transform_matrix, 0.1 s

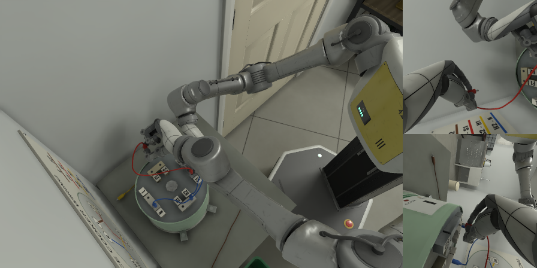R 670 -19 937, 52 73 -45, -79 61 6, 0, tips 18 41 123, 20 61 124, 7 50 64, -11 47 58. L 781 -52 1105, 81 -5 -59, 6 100 0, 0, tips 18 -38 122, 19 -61 124, 7 -48 71, -11 -46 64. Base. Camera 682 291 1820, -7 -44 -90, -98 21 -2
right matrix: -0.315 -0.793 0.522 0.670 -0.325 0.606 0.726 -0.019 -0.892 0.059 -0.449 0.937; gripper: 0.000; thumb: 0.018 0.041 0.123; index: 0.020 0.061 0.124; middle: 0.007 0.050 0.064; ring: -0.011 0.047 0.058
left matrix: -0.588 0.055 0.807 0.781 0.030 0.998 -0.047 -0.052 -0.809 -0.003 -0.588 1.105; gripper: 0.000; thumb: 0.018 -0.038 0.122; index: 0.019 -0.061 0.124; middle: 0.007 -0.048 0.071; ring: -0.011 -0.046 0.064
base: 0.000 0.000 0.000

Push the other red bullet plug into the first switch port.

right matrix: -0.315 -0.793 0.522 0.670 -0.324 0.607 0.726 -0.019 -0.892 0.059 -0.448 0.938; thumb: 0.019 0.049 0.119; index: 0.021 0.053 0.120; middle: 0.007 0.049 0.066; ring: -0.011 0.048 0.058
left matrix: -0.588 0.055 0.807 0.781 0.030 0.998 -0.046 -0.052 -0.809 -0.003 -0.588 1.105; thumb: 0.018 -0.042 0.121; index: 0.020 -0.058 0.123; middle: 0.007 -0.047 0.071
